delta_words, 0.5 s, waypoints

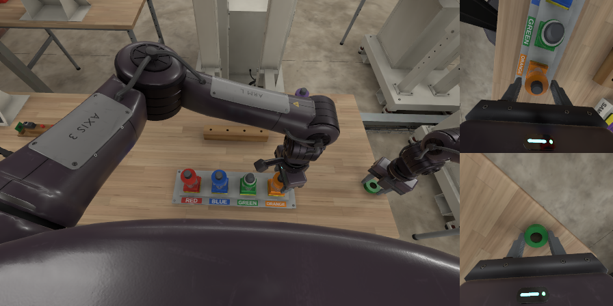R 495 682 234, 0 100 -1, 68 0 -73, 46. L 155 587 223, 0 100 0, -16 0 99, 61. Base. Head 2 62. Camera 698, 0 88 47, 100 0 0

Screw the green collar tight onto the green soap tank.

R right 0 tipaway 0 close 14 L right 0 tipaway 0 close 29 B500499500
